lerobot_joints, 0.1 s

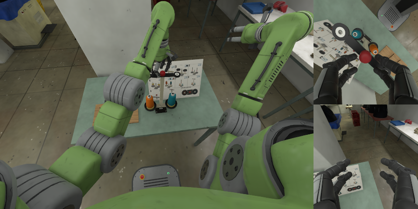R joints 34 0 91 47 49 -98 105, 622 -470 530, 83 -18 -53, -21 -98 0, 71, tips 19 -43 146, 18 44 146, -18 44 147, -18 -44 147. L joints -29 51 50 11 60 -148 39, 594 -89 386, 0 1 -100, -64 77 0, 41, tips 18 29 146, 18 -29 147, -18 -28 146, -18 28 147. Torso joints 765. Base. Camera 103 -11 837, 53 -6 -85, -12 -99 0
{"right_j1.pos": 34.3, "right_j2.pos": 0.2, "right_j3.pos": 90.9, "right_j4.pos": 46.8, "right_j5.pos": 48.8, "right_j6.pos": -98.3, "right_j7.pos": 105.0, "right_grip.pos": 56, "right_thumb_x.pos": 18.6, "right_thumb_y.pos": -43.4, "right_thumb_z.pos": 146.4, "right_index_x.pos": 18.4, "right_index_y.pos": 43.6, "right_index_z.pos": 146.3, "right_middle_x.pos": -18.4, "right_middle_y.pos": 43.7, "right_middle_z.pos": 146.5, "right_ring_x.pos": -18.4, "right_ring_y.pos": -43.6, "right_ring_z.pos": 146.7, "left_j1.pos": -29.3, "left_j2.pos": 51.4, "left_j3.pos": 50.0, "left_j4.pos": 11.4, "left_j5.pos": 59.5, "left_j6.pos": -147.8, "left_j7.pos": 39.2, "left_grip.pos": 33, "left_thumb_x.pos": 18.4, "left_thumb_y.pos": 28.7, "left_thumb_z.pos": 146.4, "left_index_x.pos": 18.4, "left_index_y.pos": -28.7, "left_index_z.pos": 146.7, "left_middle_x.pos": -18.4, "left_middle_y.pos": -28.3, "left_middle_z.pos": 146.4, "left_ring_x.pos": -18.4, "left_ring_y.pos": 28.1, "left_ring_z.pos": 146.6, "t1.pos": 764.9, "forward.pos": 0.0, "left.pos": 0.0, "turn_left.pos": 0.0}

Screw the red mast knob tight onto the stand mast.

{"right_j1.pos": 34.3, "right_j2.pos": 0.0, "right_j3.pos": 90.9, "right_j4.pos": 46.9, "right_j5.pos": 48.7, "right_j6.pos": -98.2, "right_j7.pos": 105.0, "right_grip.pos": 56, "right_thumb_x.pos": 18.6, "right_thumb_y.pos": -43.3, "right_thumb_z.pos": 146.3, "right_index_x.pos": 18.4, "right_index_y.pos": 43.9, "right_index_z.pos": 146.3, "right_middle_x.pos": -18.4, "right_middle_y.pos": 44.0, "right_middle_z.pos": 146.6, "right_ring_x.pos": -18.4, "right_ring_y.pos": -43.9, "right_ring_z.pos": 146.7, "left_j1.pos": -29.2, "left_j2.pos": 48.9, "left_j3.pos": 53.9, "left_j4.pos": 10.1, "left_j5.pos": 60.5, "left_j6.pos": -148.9, "left_j7.pos": 68.4, "left_grip.pos": 33, "left_thumb_x.pos": 18.4, "left_thumb_y.pos": 28.6, "left_thumb_z.pos": 146.4, "left_index_x.pos": 18.4, "left_index_y.pos": -28.7, "left_index_z.pos": 146.0, "left_middle_x.pos": -18.4, "left_middle_y.pos": -28.0, "left_middle_z.pos": 146.5, "left_ring_x.pos": -18.4, "left_ring_y.pos": 27.8, "left_ring_z.pos": 146.1, "t1.pos": 765.7, "forward.pos": 0.1, "left.pos": 0.1, "turn_left.pos": 0.0}
